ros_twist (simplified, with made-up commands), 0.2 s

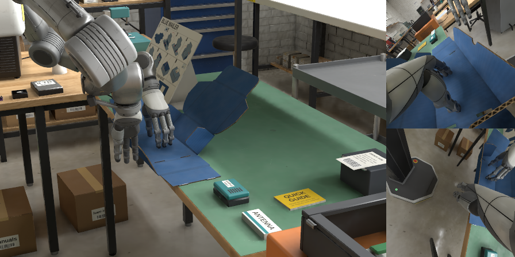R 309 -276 859, -9 -41 -91, 19 89 -42, 40, tips 30 104 101, 29 155 105, 5 166 110, -19 156 105. L 493 38 798, 0 -1 -100, -8 100 -1, 85, tips 10 0 135, 25 -100 136, 7 -103 135, -11 -104 131. Base. Camera -53 -1641 1477, 35 87 -35, 93 -38 -2

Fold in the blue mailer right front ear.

right_twist: {linear: {x: 0.108, y: 0.021, z: -0.107}, angular: {x: 0.00, y: 0.00, z: 0.26}}
right_gripper: {position: 0.040}
right_thumb: {thumb_x: 0.000, thumb_y: 0.000, thumb_z: 0.000}
right_index: {index_x: 0.000, index_y: 0.000, index_z: 0.000}
right_middle: {middle_x: 0.000, middle_y: 0.000, middle_z: 0.000}
right_ring: {ring_x: 0.000, ring_y: 0.000, ring_z: 0.000}
left_twist: {linear: {x: 0.000, y: 0.000, z: 0.000}, angular: {x: 0.00, y: 0.00, z: 0.00}}
left_gripper: {position: 0.066}
left_thumb: {thumb_x: 0.001, thumb_y: 0.011, thumb_z: -0.001}
left_index: {index_x: 0.000, index_y: 0.000, index_z: 0.000}
left_middle: {middle_x: 0.000, middle_y: 0.000, middle_z: 0.000}
left_ring: {ring_x: 0.000, ring_y: 0.000, ring_z: 0.000}
cmd_vel: {linear: {x: 0.000, y: 0.000}, angular: {z: 0.00}}
